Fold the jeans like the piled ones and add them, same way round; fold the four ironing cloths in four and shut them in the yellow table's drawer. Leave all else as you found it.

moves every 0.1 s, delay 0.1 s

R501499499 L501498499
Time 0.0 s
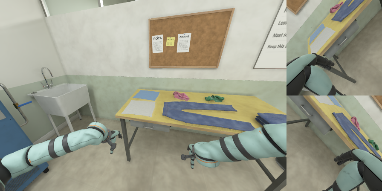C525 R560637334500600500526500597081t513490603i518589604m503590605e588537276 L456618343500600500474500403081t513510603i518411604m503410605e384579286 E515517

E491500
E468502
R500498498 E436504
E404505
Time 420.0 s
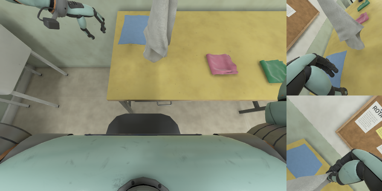C572 R515518343500599513500487599000t511538604i518540605m503540606e579514304 L453570338507600505423509436036t513485604i518436605m503436605e393492271 E500563

hold
hold
hold
hold
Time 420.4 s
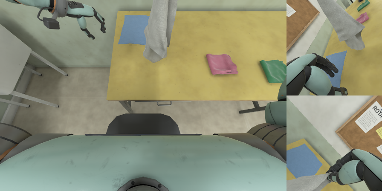C572 R515518343500599513500487599000t511538604i519540605m503540606e579514304 L453570338507600505423509436036t513485604i518436605m503436605e393492271 E500563

hold
hold
hold
hold
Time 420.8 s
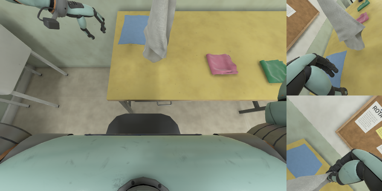C572 R515518343500599513500487599000t512538604i519540605m503540606e579514304 L453570338507600505423509436036t513485604i518436605m503436605e393492271 E500563

hold
hold
hold
hold
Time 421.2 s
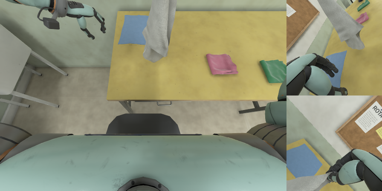C572 R515518343500599513500487599000t511538604i518540605m503539606e579514304 L453570338507600505423509436036t513485604i518436605m503436605e393492271 E500563

hold
hold
hold
hold
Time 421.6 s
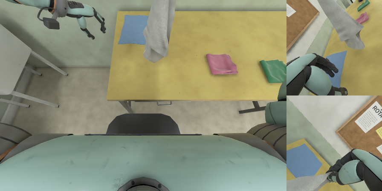C572 R515518343500599513500487599000t511538604i519540605m503540606e579514304 L453570338507600505423509436036t513485604i518436605m503436605e393492271 E500563

hold
hold
hold
hold
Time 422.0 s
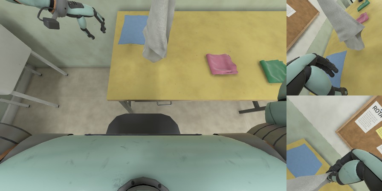C572 R515518343500599513500487599000t511538604i519540605m503540606e579514304 L453570338507600505423509436036t513485604i518436605m503436605e393492271 E500563

hold
hold
hold
Ri495477486
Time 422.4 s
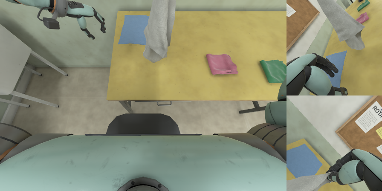C572 R515518343500599513500487599000t512538604i519540605m503540606e579514304 L453570338507600505423509436036t513485604i518436605m503436605e393492271 E500563

hold
hold
hold
hold
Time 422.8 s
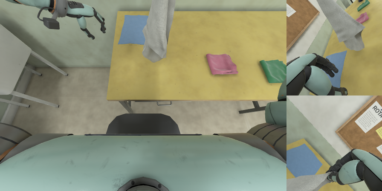C572 R515518343500599513500487599000t512538604i519540605m503540606e579514304 L453570338507600505423509436036t513485604i518436605m503436605e393492271 E500563

R501499499500498500500 L501499499498498498500t500502500i500498500m500498500
R501499499500495500500 L502500499497495495500
R500499499501494500500 L503501498496494494500
R500498498501493500500 L503501498496494494500
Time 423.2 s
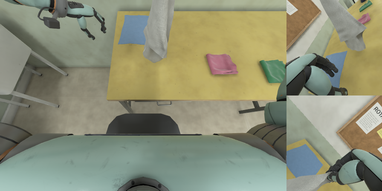C572 R515518343500599513497487599000t512539604i519540605m503540606e579516304 L453570338510599503426510434038t513486604i518435605m503435605e392493271 E500563

R501499498500492500500 L503501498495494493500
R501498498500492501500 L504501498495494493500
R500499499500492500500 L504501498495494493500
R500499499500492500500 L504501498495493493500
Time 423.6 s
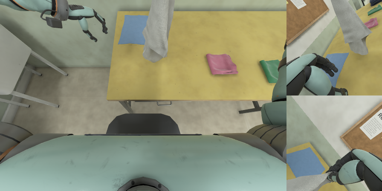C572 R515518343498599514486486598000t512538604i519540605m503540606e580520306 L455571337520598497434512426040t513487604i518434605m503434605e391495272 E500563

R500499498500492500500 L504500498495493493500
R501498498500491500500 L505500497494492492500
R501499498500491500500e495516505 L505501497494492492500
R501499498500491500500 L506500498495492492500
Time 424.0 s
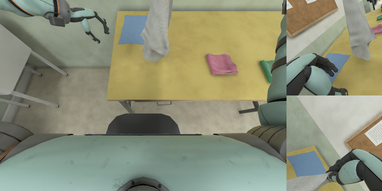C572 R515518343497599513473486595000t512538604i519540605m503540606e580524307 L457572337532594492444512418040t513487604i518434605m503434605e389497272 E500563

R501499499500490500500 L506500498494492491500
R500499499500490500500 L506500497494492491500
R500499499500490500500 L506500497494492492500
R501499498500490500500 L507499497494492491500
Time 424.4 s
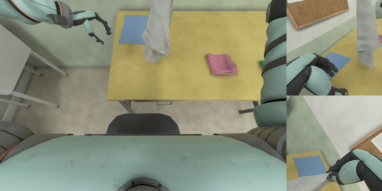C572 R515518343495599512459486590000t512538604i519540605m503540606e578530308 L460573336545588488456511411040t513487604i518434605m503434605e388500272 E500563

R501499498500490500500 L507499497494492491500
R501499499500490500500 L506499497494491491500
R501499499500490500500 L506499497494491491500
R501499498500490500500 L506499497493492491500
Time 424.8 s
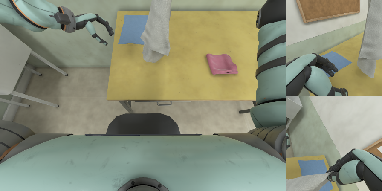C572 R515518343493599511446487583000t512538604i519540605m503540606e577534309 L463573335559580487469507405040t513487604i518434605m503434605e386503273 E500563

R501499498500490500500 L506498497494492491500
R501499499500490500500e492510503 L505497497494492492500
R501498499500490500500 L505497497494492492500
R501499499500491500500 L505497497494491491500
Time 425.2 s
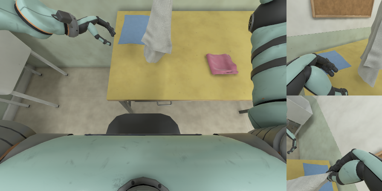C572 R515518342491599510434487574000t512538604i519540605m503541606e575537309 L465572334570570488482500402040t513487604i518434605m503434605e384505273 E500563

R501499498501491500500 L505497497494492491500e494512501
R501499498501491500500 L506497497494492492500e492516501
R500499499500491500500 L506497497494492492500e492517501
R500499499500491500500 L506497497494492492500
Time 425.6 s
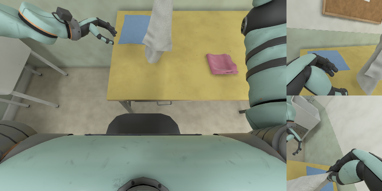C572 R515518343490599509424486563000t512538604i519540605m503540606e574539310 L468571334580559491495493400040t513487604i518434605m503434605e382510272 E500563

R501499499500491500500 L507496497495493492500
R501499499500492500500 L508496497495493492500
R501500498500492500500 L509497497495493493500e496518504
R501500498500492500500 L511497496495493493500e496520505
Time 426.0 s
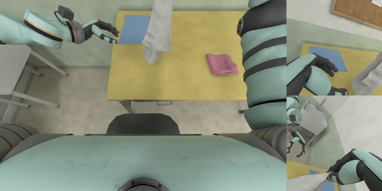C572 R515518343489599508416487553000t512538604i519540605m503540606e572540310 L471570333587548497505484401040t513487604i518434605m503434605e379516273 E500563

R501500499500493500500 L515497497496494493500e499519509
R501501499500494500500 L519498497496495494500e503521514
R501503499 L521505498e506524517
R501504499500499500500 L520511499e509524519
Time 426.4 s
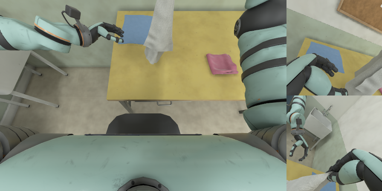C572 R515519343488599506411487543000t512538604i519540605m503540606e571541310 L478569333592540502512476404040t513487604i518434605m503434605e379525276 E500563

R501503499 L512508499
hold
hold
hold
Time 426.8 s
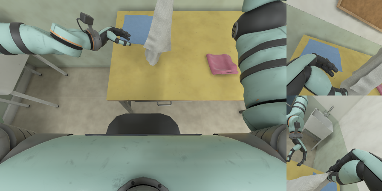C572 R515521343488599506410487543000t512538604i519540605m503540606e571543310 L483573332592539502512476404040t513487604i518434605m503434605e380531281 E500563

hold
hold
L501500500
R502498498 L501500500
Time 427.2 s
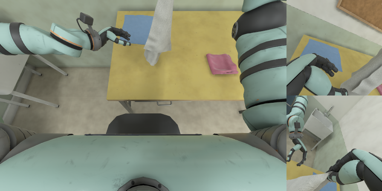C572 R515521343488599506410487543000t512538604i519540605m503540606e571543310 L483573333592539502512476404040t513487604i518434605m503434605e380531281 E500563

hold
hold
R500499499
hold
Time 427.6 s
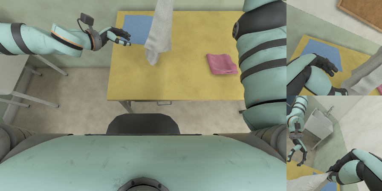C572 R515521343488599506410487543000t512538604i519540605m503540606e572543310 L483573333592539502512476404040t513487604i518434605m503434605e380532281 E500563

hold
hold
hold
hold
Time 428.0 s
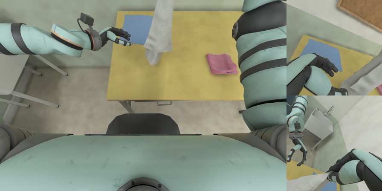C572 R515521343488599506410487543000t512538604i519540605m503540606e572543310 L483573333592539502512476404040t513487604i518434605m503434605e381532281 E500563

hold
hold
hold
hold
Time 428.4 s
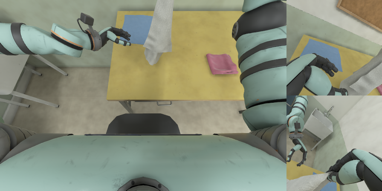C572 R515521343488599506410487543000t512538604i519540605m503540606e571543310 L483573333592539502512476404040t513487604i518434605m503434605e380532281 E500563

hold
hold
hold
hold
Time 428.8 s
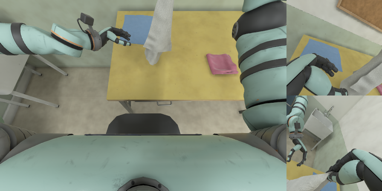C572 R515521343488599506410487543000t512538604i519540605m503540606e571543310 L483573333592539502512476404040t513487604i518434605m503434605e380532281 E500563

hold
hold
hold
hold
